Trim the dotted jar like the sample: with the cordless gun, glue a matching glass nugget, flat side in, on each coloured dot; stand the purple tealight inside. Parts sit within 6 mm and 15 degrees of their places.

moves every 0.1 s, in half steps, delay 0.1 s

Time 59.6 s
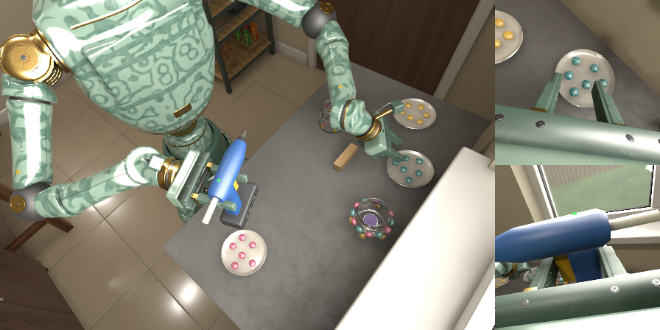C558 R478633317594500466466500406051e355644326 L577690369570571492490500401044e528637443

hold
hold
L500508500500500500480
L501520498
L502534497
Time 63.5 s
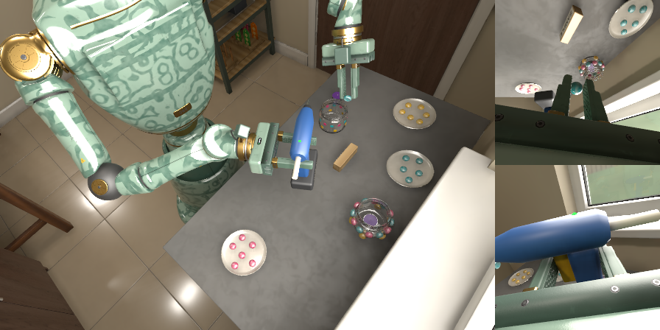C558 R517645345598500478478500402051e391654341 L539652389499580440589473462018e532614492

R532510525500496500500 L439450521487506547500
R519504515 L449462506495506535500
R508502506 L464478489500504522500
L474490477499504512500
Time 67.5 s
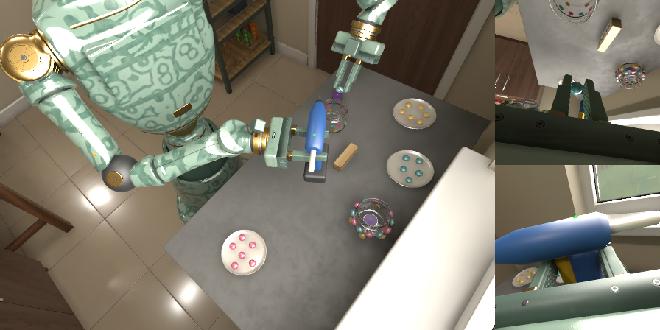C558 R523648350598499480480500402051e398655347 L540660401460580455574499433018e531614493

L564588559500554510500
L559582556495552514500
L552572548491546513500
L536552535492534511500
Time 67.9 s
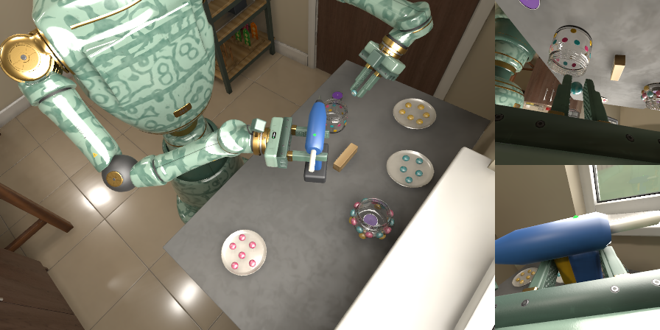C558 R523648350598499480480500402051e398655347 L553678413439575472544502410018e533627478

L521532522494522508500
L510514510
L503504502500504500500
hold
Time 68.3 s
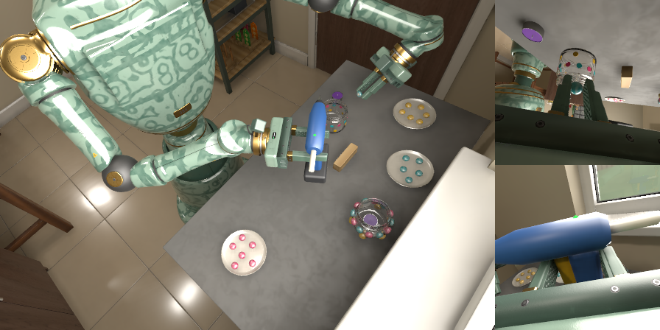C558 R523648350598499480480500402051e398655347 L558684417432570478531500405018e533630464

hold
L497508498
L492522497
L485540494500500497500
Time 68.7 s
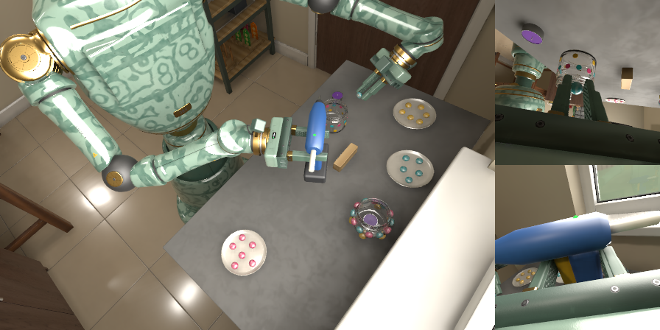C558 R523648350598499480480500402051e398655347 L558686417432570478531500405018e533631463

L481552492
L476548488
L475534490
L476518493
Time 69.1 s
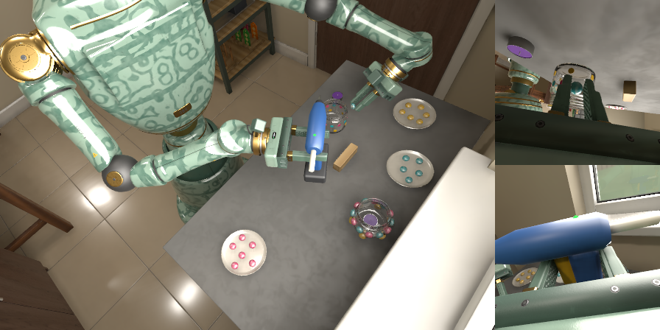C558 R523648350598499480480500402051e398655347 L554695415433571478531500405018e531636462

L481506496
L488500496
L492498497
L494498498
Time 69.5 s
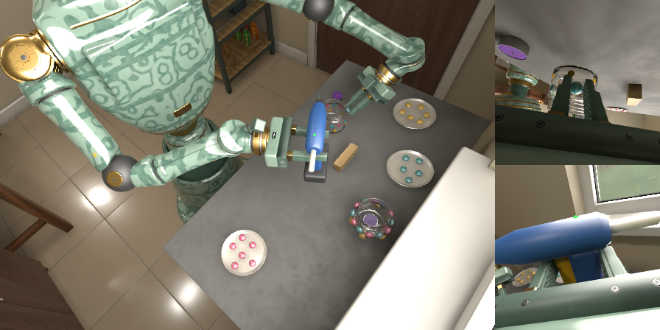C558 R523648350598499480480500402051e398655347 L550697414433571478531500405018e530638465

L493498500
L493498500
L494498498500502500510
L496498499500502500506
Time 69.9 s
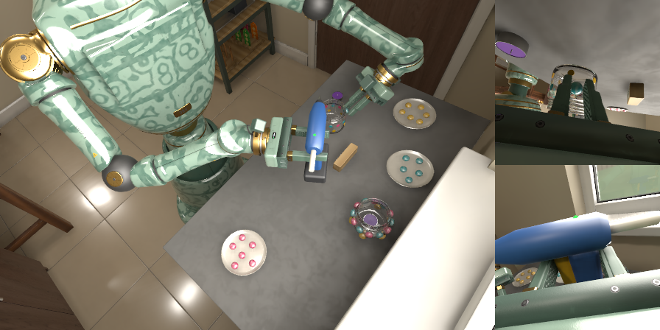C558 R523648350598499480480500402051e398655347 L549697414433571478531500405018e530638466

hold
L497498500
hold
L497498500
L497498500
hold
